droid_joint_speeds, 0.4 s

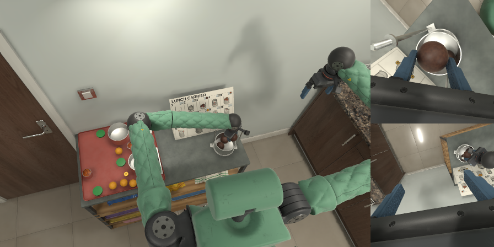R joints 170 82 -133 122 -62 116 -138, 474 -509 694, 0 0 -100, 0 100 0, 110. L joints 81 7 -101 103 73 -69 135, 590 -268 179, 5 -19 -98, -58 79 -19, 54. Torso joints 879. Base. Camera -71 227 1611, 49 -14 -86, -23 -97 3

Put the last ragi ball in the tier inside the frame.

[0.00, 0.00, 0.00, 0.00, 0.00, 0.00, 0.00, 0.00, -0.12, -0.03, -0.09, -0.11, -0.12, 0.09, -0.02, 0.52, 0.001, 0.000, 0.000, 0.000]
